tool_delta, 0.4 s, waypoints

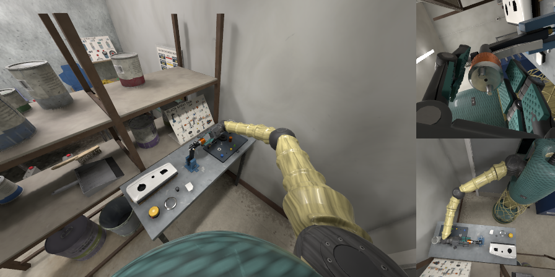R -35 641 695, -69 0 -73, 40 84 -38, 52. Base. Head -19 42. Camera 800, 0 67 74, 100 0 0

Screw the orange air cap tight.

R500500500500500482475 B500500500
